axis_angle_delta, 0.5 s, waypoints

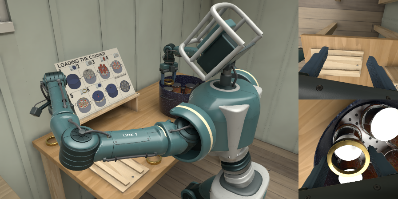R 548 -412 188, 0 0 -100, -35 -94 0, 73. L 440 398 260, 0 0 -100, 99 -17 0, 74. Base. Camera -247 755 765, 56 -69 -45, -77 -64 1

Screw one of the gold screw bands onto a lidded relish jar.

right position: -0.1 0.0 -3.2; gripper: 6.2
left position: 0.0 0.0 0.0
base: 0.0 0.0 0.0
